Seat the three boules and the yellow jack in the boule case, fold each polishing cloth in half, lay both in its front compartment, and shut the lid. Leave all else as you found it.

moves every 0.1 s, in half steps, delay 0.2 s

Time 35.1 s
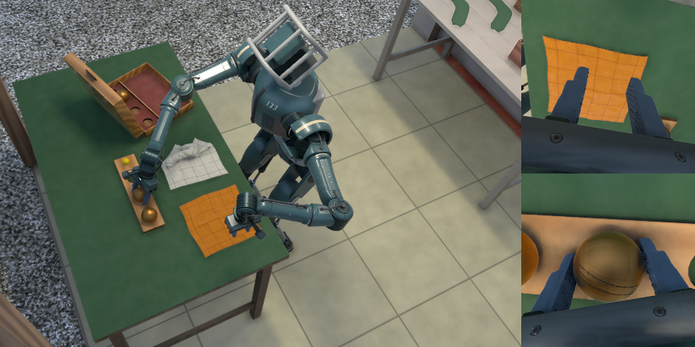C556 R413931507472593475433500575062e454858588 L513881445496600508410500456040e588842444

R500500500500500500490
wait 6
R503500499
hold
hold
R503476499
R502448501
R499416511499502502500
R504400529499504502500
R514416558500506500500e472430571
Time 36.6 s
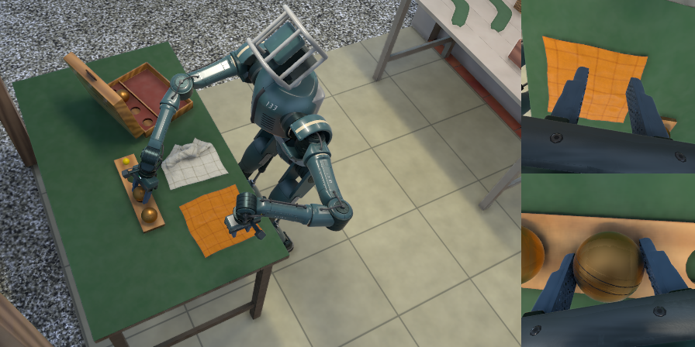C556 R413924507472593475434500575062e452852591 L513881445496600508410500456040e588842444

R521446586500508500500e472444591
R525474601500510500500e477460598
R527490604500512500500e485472599
R529494605499512502500e492476598
R528496607499510502500e499478598
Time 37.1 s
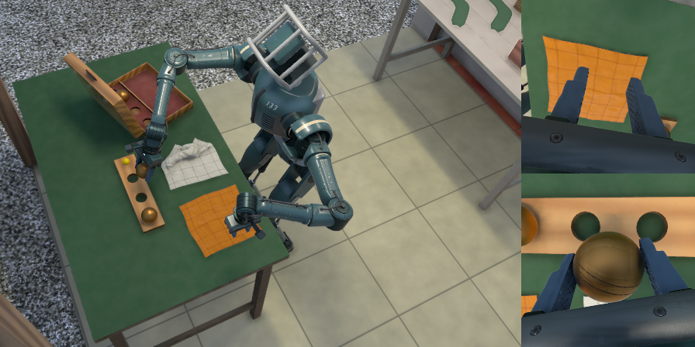C556 R418909528470592477439500579062e446838614 L513881445496600508410500456040e588843444

R528496607500510500500
R528496607500512500500
R526496606500512500500
R524496607499512502500
R514500609499514502500
